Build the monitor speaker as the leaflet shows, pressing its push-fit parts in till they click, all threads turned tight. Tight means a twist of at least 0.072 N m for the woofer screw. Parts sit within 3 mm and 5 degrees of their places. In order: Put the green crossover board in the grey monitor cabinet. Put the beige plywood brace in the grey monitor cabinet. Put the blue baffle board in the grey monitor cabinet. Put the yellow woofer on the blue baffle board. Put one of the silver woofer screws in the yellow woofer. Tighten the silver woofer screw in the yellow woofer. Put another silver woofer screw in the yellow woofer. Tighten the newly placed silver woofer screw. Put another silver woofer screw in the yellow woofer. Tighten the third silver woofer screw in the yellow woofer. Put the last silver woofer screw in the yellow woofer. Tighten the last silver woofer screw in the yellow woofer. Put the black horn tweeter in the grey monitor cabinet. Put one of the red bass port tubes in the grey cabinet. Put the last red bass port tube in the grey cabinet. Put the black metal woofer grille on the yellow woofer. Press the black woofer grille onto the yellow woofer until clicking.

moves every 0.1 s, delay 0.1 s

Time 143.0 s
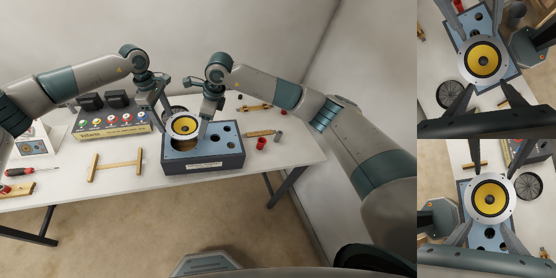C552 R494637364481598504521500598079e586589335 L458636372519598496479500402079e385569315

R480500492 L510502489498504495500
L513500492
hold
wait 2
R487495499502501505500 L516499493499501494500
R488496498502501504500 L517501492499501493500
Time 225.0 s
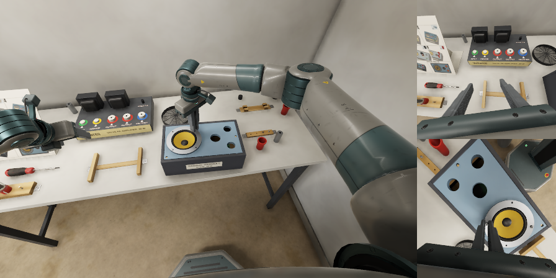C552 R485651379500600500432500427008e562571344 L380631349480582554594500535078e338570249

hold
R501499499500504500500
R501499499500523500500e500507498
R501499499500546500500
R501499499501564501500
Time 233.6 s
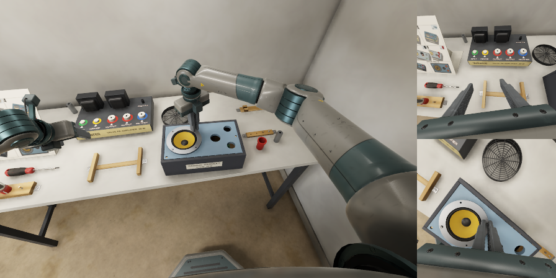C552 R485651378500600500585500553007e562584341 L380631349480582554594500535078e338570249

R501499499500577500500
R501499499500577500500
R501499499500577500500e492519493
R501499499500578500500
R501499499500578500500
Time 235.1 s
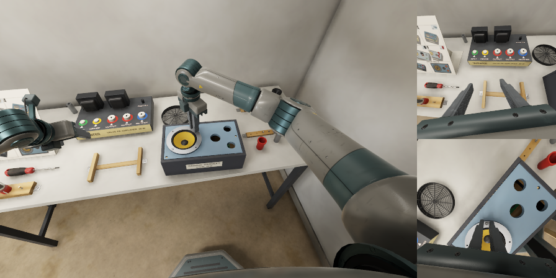C552 R485650378500600500569500428016e559593338 L380631349480582554594500535078e338570249

R501498499500423501500
R501499499500423501500
R502499499500423501500
R501499499500423500500
R501499499500423500500
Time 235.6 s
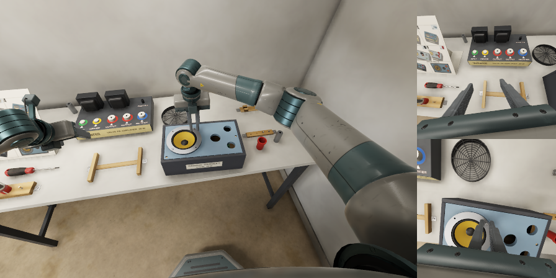C552 R485650379500600500597500523016e562586340 L380631349480582554594500535078e338570249

R501499499500423500500
R501499499500422500500
R502499499500422500500e499491503
R502499499500422500500
R501498499500423500500
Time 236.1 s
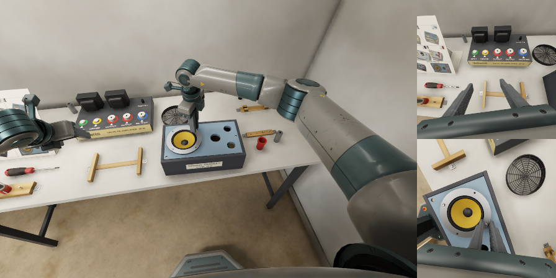C552 R485650379500600500528500596016e562580342 L380631349480582554594500535078e338569249

R501499499499423500500
R501499498499423500500
R501499499500423500500
R501499499500422500500
R501499499500422500500
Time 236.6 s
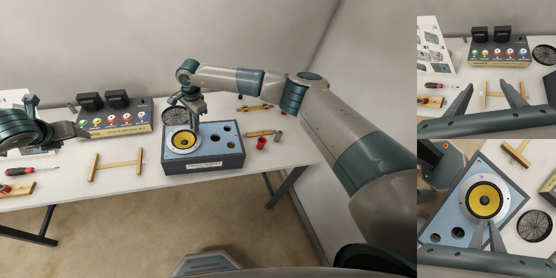C552 R485650378500600500431500573016e563576343 L380631349480582554594500535078e338569249

R501498499500422500500
R501499499500423500500
R501500499500423500500
R501500499500423500500
R501500499500426500500
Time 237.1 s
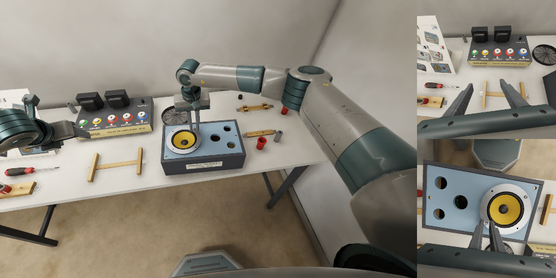C552 R485650378500600500403500477016e563573344 L380631349480582554594500535078e338569249

R501500499500446500500
R501500499500468500500
hold
hold
hold
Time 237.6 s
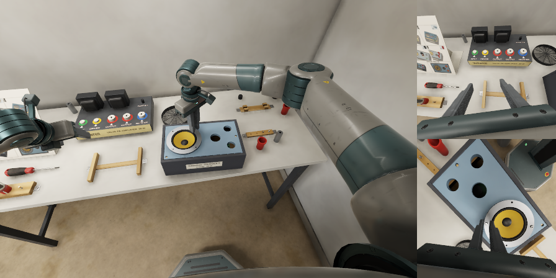C552 R485651379500600500432500427016e563571344 L380631349480582554594500535078e338569249

hold
R501499499500500500484
hold
hold
hold
R501499499500504500500
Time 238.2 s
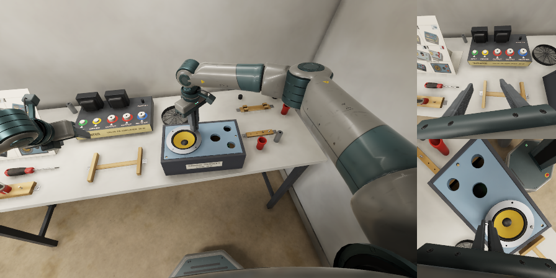C552 R485651379500600500432500427008e563571344 L380631349480582554594500535078e338569249

R501499499500524500500
R501499499500546500500
R501499499500564500500
R501499498500573500500e499512497
R501499498500576501500
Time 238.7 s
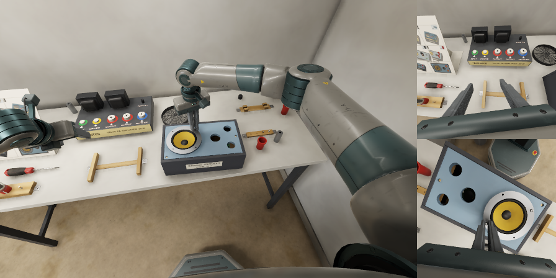C552 R485651379500600500406500466008e562572344 L380631349480582554594500535078e338569249

R501499498500577501500
R501499498500577501500
R501499498500577500500
R501499498500578500500
R501499498500578500500
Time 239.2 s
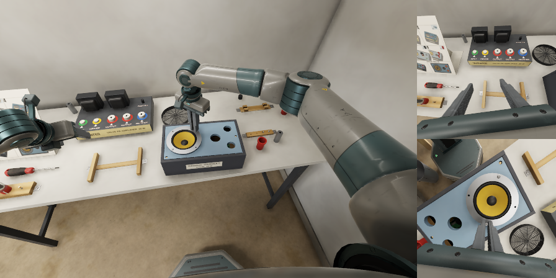C552 R485651378500600500423500564008e563576343 L380631349480582554594500535078e338569249

R500499499500578500500
R500499499500577500500
R500499499500577500500
R500499499500577501500
R500499499501578501500
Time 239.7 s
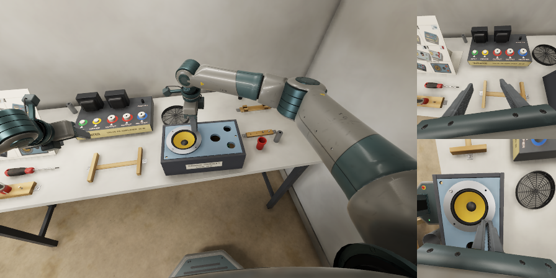C552 R485651378501600500517500599008e562580342 L380631349480582554594500535078e338569249

R501499499501578500500
R501499499501578500500e496516495
R501499499500577500500
R501499499500577500500
R501499499500577500500
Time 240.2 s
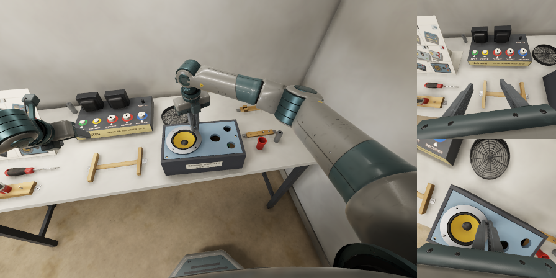C552 R485651378500600500594500535008e562585341 L380631349480582554594500535078e338569249

R501499499500577500500
R501499499501578500500
R501499499501578500500
R501499499501578500500
R501499499500577500500
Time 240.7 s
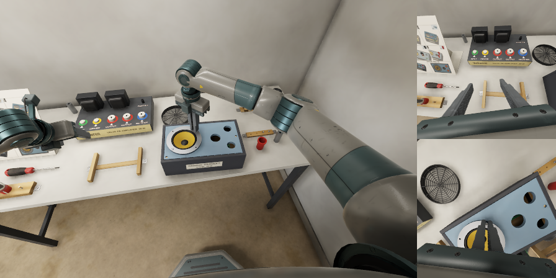C552 R485651378500600500577500436008e560591339 L380631349480582554594500535078e338569249

R501499499500573500500e490519491
R501499499500554500500
R501498499500528500510
R501498499500490500509
R501497499500458500500
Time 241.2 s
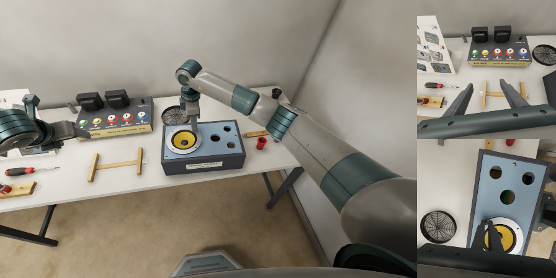C552 R485651379500600500512500401018e558597336 L380631349480582554594500535078e338570249

R501498499500437500500
R501498499500427501500
R501498499500424501500
R502498499500423501500
R502498499500423500500
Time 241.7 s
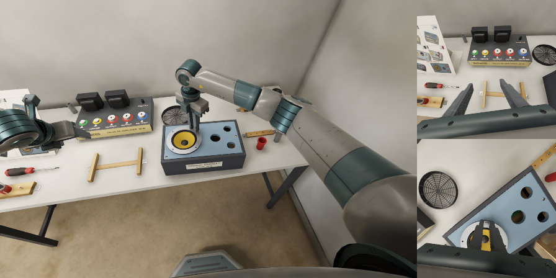C552 R485650379500600500582500443017e560591338 L380631349480582554594500535078e338570249

R501499499500423500500
R501499499500423500500
R501499499500423500500
R501499499500422500500
R501499499500422500500
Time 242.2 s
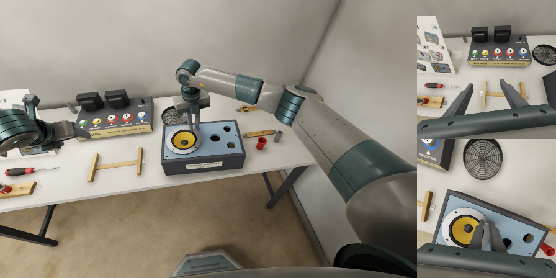C552 R485650378500600500590500543017e562585341 L380631349480582554594500535078e338570249

R501498499500422500500
R501499499499423500500
R501499499499423500500
R501499499499423500500e500493501
R501499499500423501500
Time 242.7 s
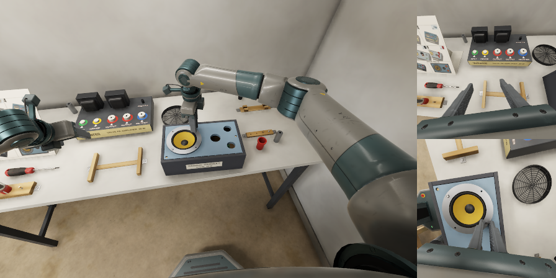C552 R485651378501600500508500600017e562579342 L380631349480582554594500535078e338570249

R502498499500423501500
R502499499500423500500
R501499499500422500500
R501499499500422500500
R500499499500422500500
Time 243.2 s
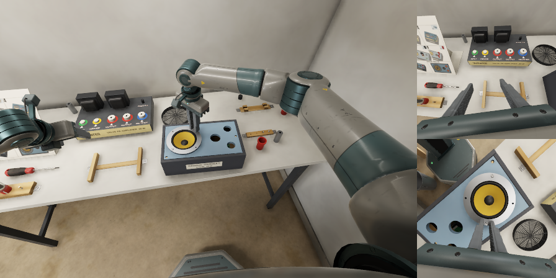C552 R485651378500600500418500557017e563576343 L380631349480582554594500535078e338570249

R501499499500423500500
R501500499500423500500
R501500499500423500500
R501501499500426500500
R501500499500446500500
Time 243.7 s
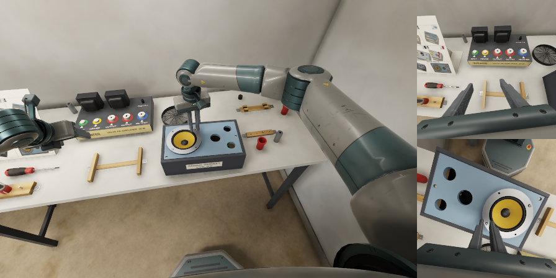C552 R485651378500600500410500457017e563572344 L380631349480582554594500535078e338570249

R501500499500468500500
hold
hold
hold
hold
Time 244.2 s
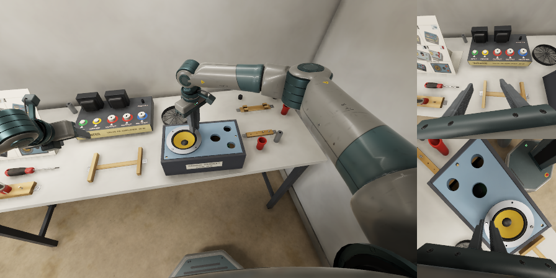C552 R485651378500600500432500427017e562571344 L380631349480582554594500535078e338570249

R501499499500500500484
hold
hold
hold
R501499499500504500500
R501499499500524500500
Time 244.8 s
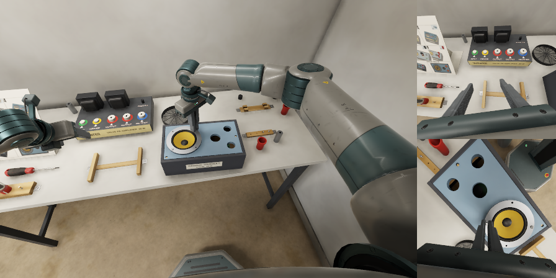C552 R485651379500600500432500427007e562571344 L380631349480582554594500535078e338570249

R501499499500546500500
R501499499500564500500
R501499499500573500500
R501499498500576500500
R501499498501577500500e499512497
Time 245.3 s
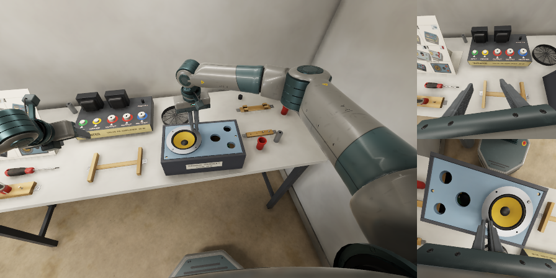C552 R485651379500600500401500486007e562573344 L380631349480582554594500535078e338569249

R501499498500577500500
R501499498500577500500
R501499498500578501500
R501499499500578501500
R501499499500578500500
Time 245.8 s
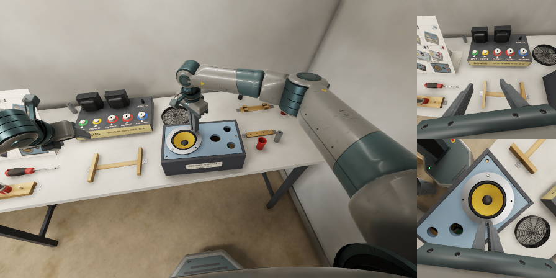C552 R485651378500600500438500578007e563577343 L380631349480582554594500535078e338570249

R500499499500577500500
R500499499500577500500
R500499499500577500500
R500499499501578500500
R501499499501578500500
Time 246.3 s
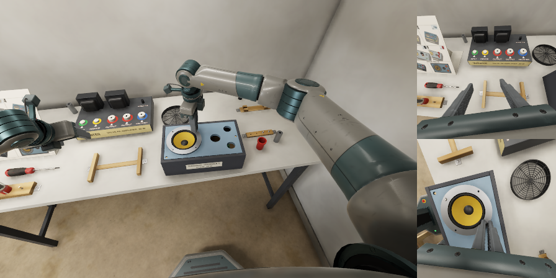C552 R485651378500600499537500593007e562581342 L380631349480582554594500535078e338570249

R501499499501577500500
R501499499501577501500e496518495
R501499499501577500500
R501499499500578500500
R501499499500578500500
